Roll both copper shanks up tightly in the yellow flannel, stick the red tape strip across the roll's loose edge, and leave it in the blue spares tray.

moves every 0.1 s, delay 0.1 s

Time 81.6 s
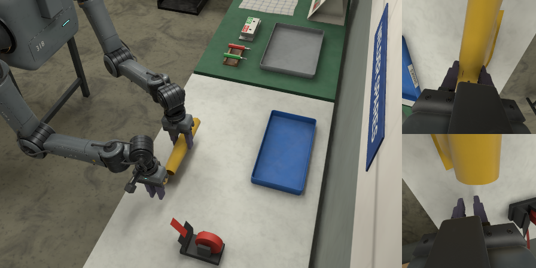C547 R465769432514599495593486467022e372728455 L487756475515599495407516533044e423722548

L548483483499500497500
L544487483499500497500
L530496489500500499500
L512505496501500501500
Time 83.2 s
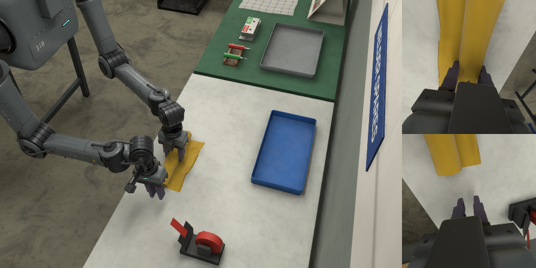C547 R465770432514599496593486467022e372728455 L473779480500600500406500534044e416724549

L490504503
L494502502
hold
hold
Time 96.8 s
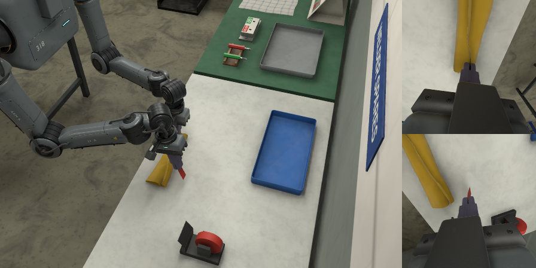C547 R481758455519598493592480467001e383725455 L476774504500600500406500534001e407728561

R500514540504500508500
R498512527502500505500
R497509513501500503500
R498504504
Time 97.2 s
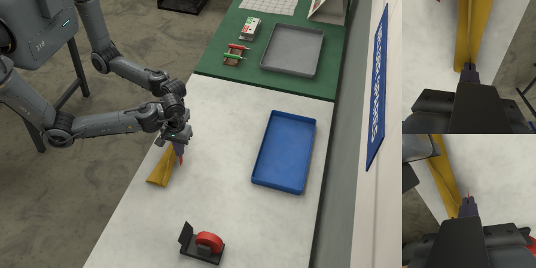C547 R481765473506600497594493466001e389722461 L476774504500600500406500534001e407728561

hold
R500500500
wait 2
R497499501
R493498502
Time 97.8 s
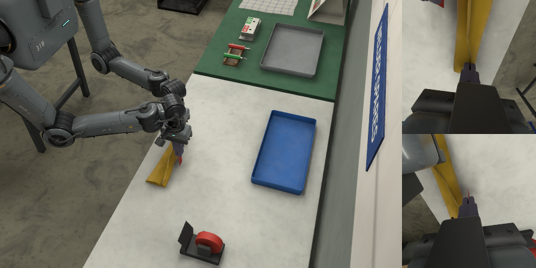C547 R480766474505600498594494466001e389723462 L476774504500600500406500534001e407728561

R488498504
R483498507
R480502508
R480508507
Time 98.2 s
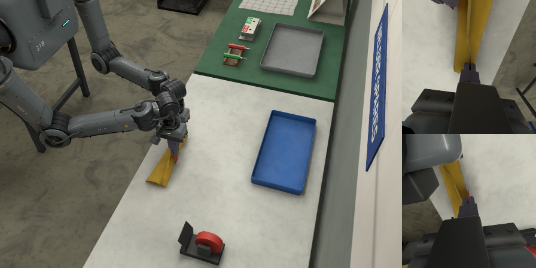C547 R476765475505600498594494466001e385724463 L476774504500600500406500534001e407728561

R481512506
R483513507
R485513506
R486513505
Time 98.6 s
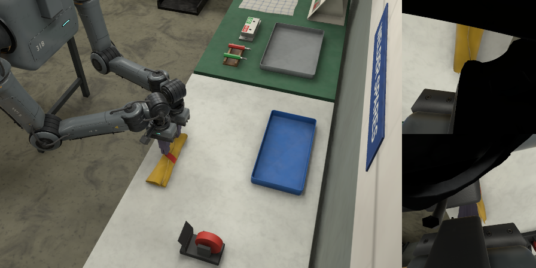C547 R467769478505600498594494466001e377727462 L476774504500600500406500534001e407728561

R488513504
R492512502
R495509502
R498506501500500500525
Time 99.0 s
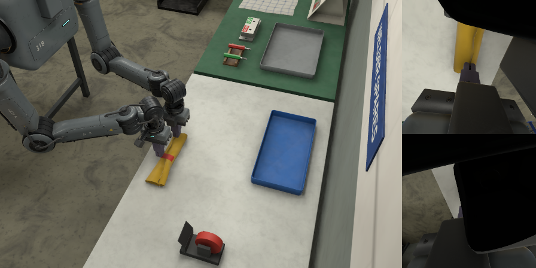C547 R462775480505600498594494466001e371728460 L476774504500600500406500534001e407728561

R498504501
R495502501
R493502502
R493501503
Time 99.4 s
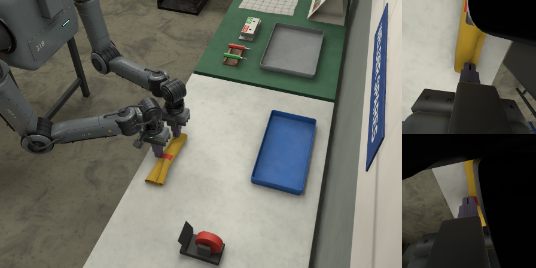C547 R460777481506600498594494466003e370728460 L476774504500600500406500534001e407728561

R495500502
hold
R500497500
R500493500500500500480
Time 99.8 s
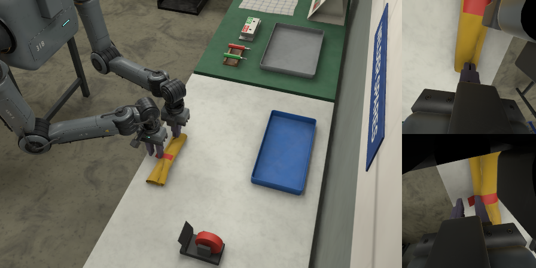C547 R459777481505600498594494466026e369729460 L476774504500600500406500534001e407728561

R503489499501500501500
R508486497501500502500
R514489495501500502500
R518495494501500503500
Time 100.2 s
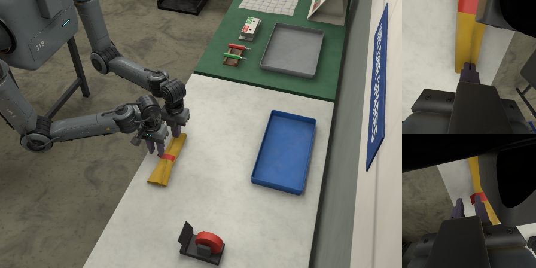C547 R460772481504600499594496466026e371728462 L476774504500600500406500534001e407728561

R517502494
R514508495500500501500
R508512497500500501500
R504511498
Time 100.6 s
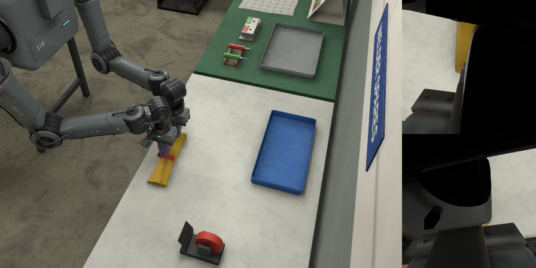C547 R468773478500600500594500466003e379726463 L476774504500600500406500534001e407728561

R501509499
R500506500500500500540
R499504500500500500540
R499504500500500500540
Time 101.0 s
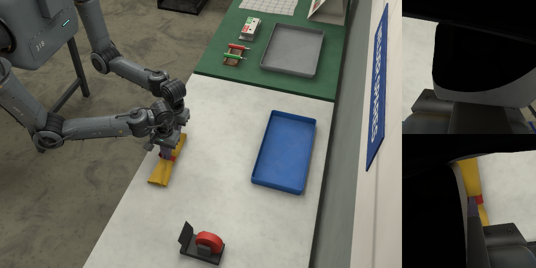C547 R469776478500600500594500466003e380726463 L476774504500600500406500534001e407728561

R499504500500500500540
R499504500500500500540
R498504500500500501540
R497504500500500501528
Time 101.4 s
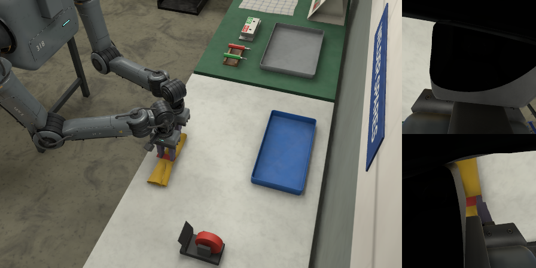C547 R469776478500600500594500466047e380726463 L476774504500600500406500534001e407728561

hold
R500501500
hold
hold
hold
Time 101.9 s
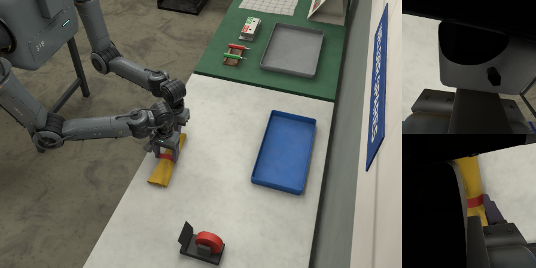C547 R468777478500600500594500466060e380726463 L476774504500600500406500534001e407728561

R500502500 L500500500500500500521
R500503500500500500507
R500499500500500499500
R500493499499500498500
R497486493499500497500
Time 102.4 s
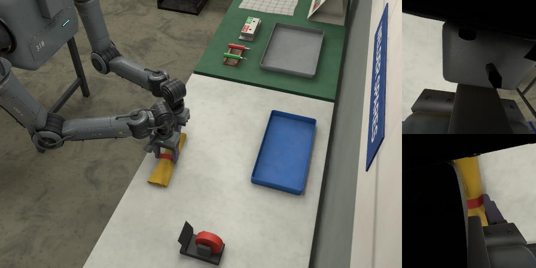C547 R468777478501600500594499466060e379726462 L476774504500600500406500534012e407728561

R495481484499500496500 L500499500
R491485471498500495500 L498496499499500497500
R488491459497500493500 L496492496498500495540
R485495453497500493500 L492491484498500495540
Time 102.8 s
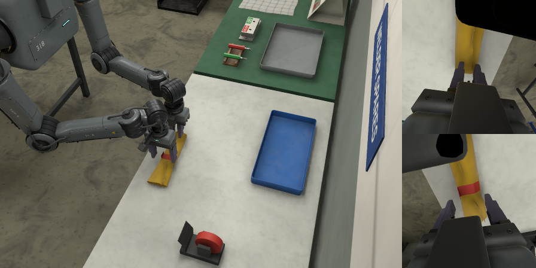C547 R466770471507600498594493466067e374728460 L476773504502600500406502534022e407728562

R485496453497500493500 L490492470498500494532
R488496459498500494500 L490493460498500495500
R491497469498500496500 L490495457498500496500
R495499482 L492497465
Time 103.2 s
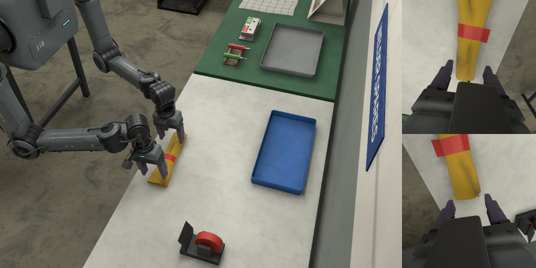C547 R460768449518598494592481467067e361730455 L471770490510599496407511534069e411728561

R498500492499500499500 L494498477499500498500
L497499489
hold
L500500500
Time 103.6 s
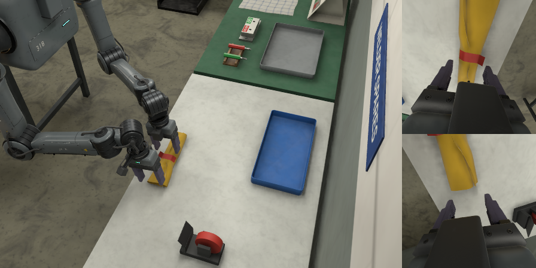C547 R459768446520598493592479467067e360730455 L469769481513599496407514534069e413727559

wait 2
L500500501
L501500502500499500500 B500500498
L501500503 B500500496
L501500503 B500500495
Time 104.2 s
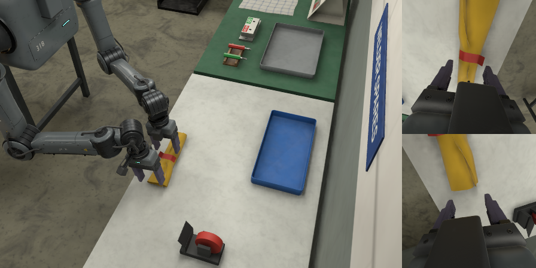C547 R459768446519598493592479467067e360730455 L469769481513599495407514533069e413727559

L501500504500499500500 B500500495
L502500505500498500500 B500500493
L502500506500498500500 B500500492
L502500507500498500500 B500500490
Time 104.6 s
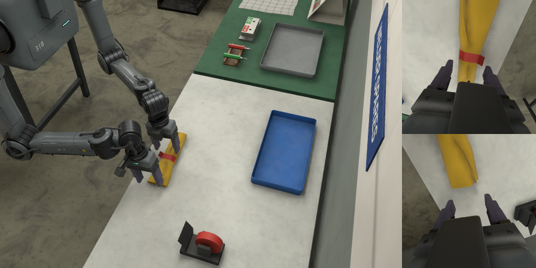C547 R457768444519598492591479465067e358730455 L469769481513599495407514533069e414727559

L503500508500498500500 B500500489
L504500509500498500500 B500500488
L504500509500497500500 B500500487
L504500510500497500500 B500500486
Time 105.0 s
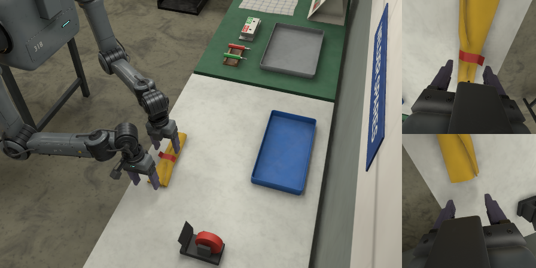C547 R455768441519598492590479462067e356730455 L470769481513599495407514533069e414728560

L503500511500497500500 B500500485
L504500512500497500500 B500500484
L505500512500497500500 B500500483
L505500513500496500500 B500500482
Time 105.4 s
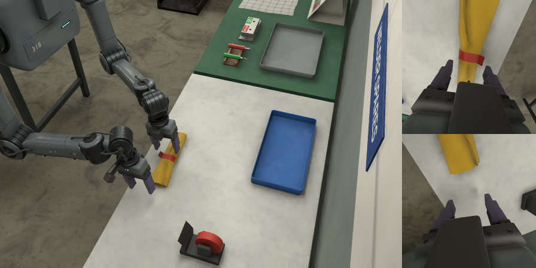C547 R451768437519598491588479458067e354730456 L469769481513599495407514533069e415728560

L504500513500496500500 B500500481
L505500514500496500500 B500500480
L505500515500496500500 B500500480
L505500515500496500500 B500500479
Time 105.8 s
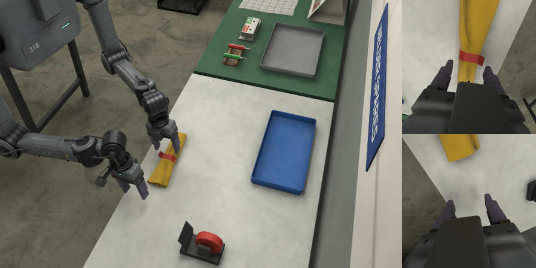C547 R446768432518598490586479453067e350730456 L469769481513599495407514533069e416729561

L506501516501496500500 B500500478
L506500516501496500500 B500500478
L506499516500495500500 B500500478
L506500517500495500500 B500500477
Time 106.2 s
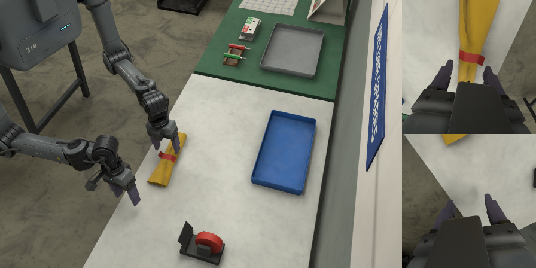C547 R440768427517598489582479447067e346730458 L470769481513599496407514534069e418729561

L505501517500495500500 B500500476
L506500517500495500500 B500500476
L506500518500496500500 B500500476
L506500518500495500500 B500500476
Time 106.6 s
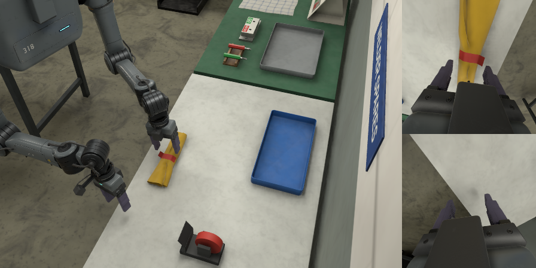C547 R433768421516598487578479441067e340730460 L469769481513599495407514533069e419729562

L506501517500495500500 B500500476
L506500517500495500500 B500500476
L506500517500495500500 B500500475
L506500518500495500500 B500500476
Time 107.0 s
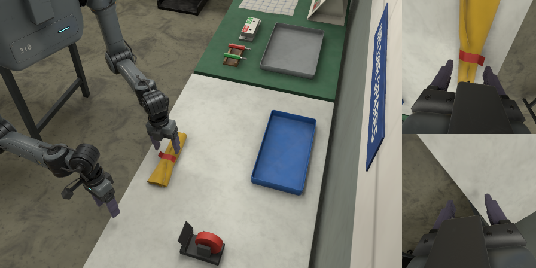C547 R426768417516598486574479436067e337730461 L469769481513599495407514533069e420729563

L506500517500496500500 B500500476
L506500517501496500500 B500500476
L506500516501495500500 B500500477
L506500516500495500500 B500500477
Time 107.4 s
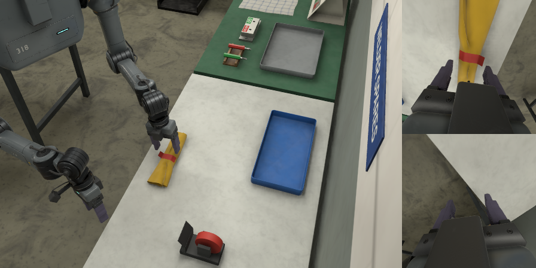C547 R418768413514598485569479430067e333730464 L469769481513599495407514534069e421729563

L506500516500496500500 B500500478
L505500516500496500500 B500500478
L505500515500496500500 B500500479
L505500515500496500500 B500500479
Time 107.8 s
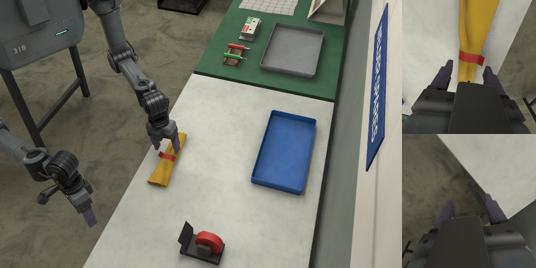C547 R410768409513598484563479425067e328730467 L469769481513599495407514534069e422729563

L505500514500496500500 B500500480
L505500514500496500500 B500500481
L505500513500496500500 B500500482
L505500512500496500500 B500500483
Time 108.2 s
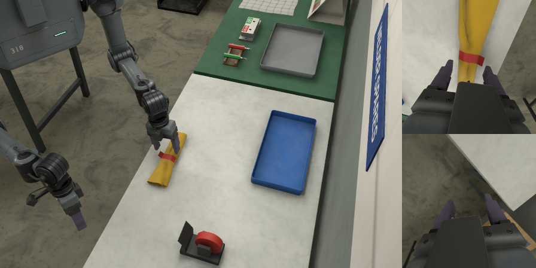C547 R404768407512598483559479422067e326730469 L469769481513599495407514534069e422728563

L504500511500497500500 B500500484
L504500511500497500500 B500500485
L503500510500497500500 B500500486
L503500509500497500500 B500500487
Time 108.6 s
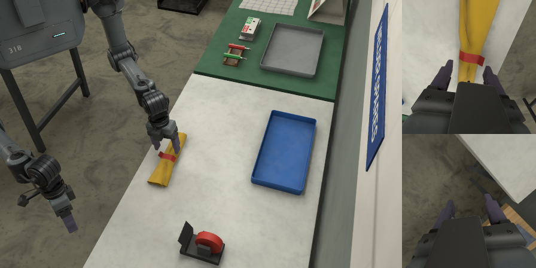C547 R398768405511598483554479419067e323730471 L469769481513599495407513533069e422728564

L503500508 B500500488
L503500508500498500500e501498506 B500500489
L503500507e502498506 B500500490
L503500506500498500500e500499504 B500500491
